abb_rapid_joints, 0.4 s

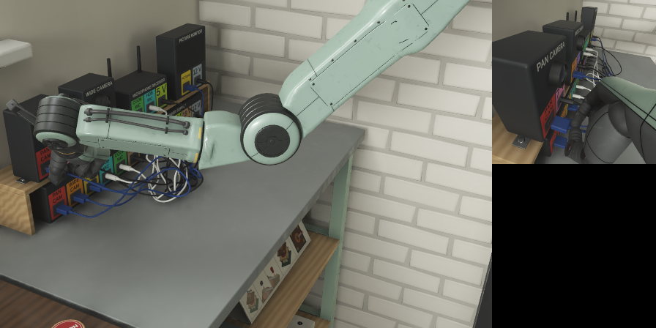R joints -32 39 60 -45 -97 127, 740 207 117, 49 0 -87, -4 -100 -3, 0, tips 21 46 128, 25 62 130, 8 53 76, -14 51 68. Torso joints 688. Base. Camera -47 1004 707, 39 -80 -46, -90 -44 2
MoveAbsJ [-31.6,39.2,60.3,-44.9,-96.8,127.3], vmax, fine, tool0;
g_MoveTo 0.0;
Set_thumb [21.0,46.1,127.6];
Set_index [25.3,62.2,129.9];
Set_middle [8.3,53.3,76.0];
Set_ring [-13.9,51.1,67.7];
Set_torso [688.1];
Set_base [0.0,0.0,0.0];

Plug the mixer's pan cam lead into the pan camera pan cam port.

MoveAbsJ [-31.0,41.4,56.6,-44.3,-95.9,129.3], vmax, fine, tool0;
g_MoveTo 0.3;
Set_thumb [26.6,71.8,110.7];
Set_index [31.3,37.4,110.6];
Set_middle [8.3,53.4,75.9];
Set_ring [-13.9,50.8,68.1];
